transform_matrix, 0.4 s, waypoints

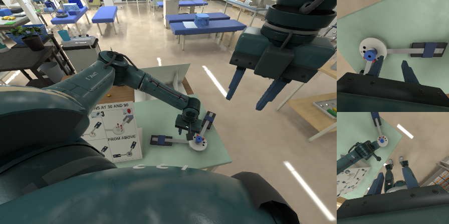R 354 5 461, 0 0 -100, 1 -100 0, 51. L 435 142 89, 6 2 -100, -22 97 1, 50. Base. Head 31 49. Camera 96 40 646, 56 34 -75, 52 -85 0
right matrix: 1.000 0.011 0.000 0.354 0.011 -1.000 0.003 0.005 0.000 -0.003 -1.000 0.461; gripper: 0.051
left matrix: -0.973 -0.225 0.059 0.435 -0.224 0.974 0.023 0.142 -0.063 0.009 -0.998 0.089; gripper: 0.050
base: 0.000 0.000 0.000
head: 0.548 0.850

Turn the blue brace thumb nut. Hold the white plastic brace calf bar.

right matrix: 0.979 0.205 -0.001 0.382 0.205 -0.979 -0.001 0.025 -0.001 0.000 -1.000 0.370
left matrix: -0.552 -0.832 0.050 0.413 -0.827 0.555 0.088 0.187 -0.101 0.007 -0.995 0.089
head: 0.547 0.848
